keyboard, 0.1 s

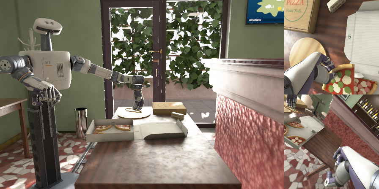R -415 199 825, 8 100 1, 99 -8 8, 28, tips 16 17 107, 16 77 108, 6 44 74, -9 40 66, -21 39 60. L -50 367 1385, -43 77 -48, -51 -64 -57, 10, tips 15 -36 124, 21 -61 125, 4 -60 125, -12 -55 121, -28 -58 110. Base. Camera 1282, 0 18 98, 100 1 0

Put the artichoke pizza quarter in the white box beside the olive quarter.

L> a6 s22 x10
